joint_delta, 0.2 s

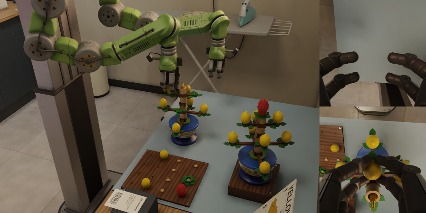R joints -30 -24 79 57 120 148 55, 417 -6 238, 0 0 -100, -8 100 0, 3, tips 19 -9 146, 18 10 146, -18 11 146, -18 -12 146. L joints 11 -5 66 38 137 123 -139, 530 287 172, 0 0 -100, 8 -100 0, 42, tips 18 29 131, 18 -29 131, -18 -29 131, -18 29 131. Torso joints 839. Base. Camera 887 -1132 899, -36 77 -52, 92 39 -5

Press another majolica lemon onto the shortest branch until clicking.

R502506493496503497501497t500506498i501491497m501492497r501507498 L500506496496501498502499t500499500i500500500m500499500r500500500 B500500500
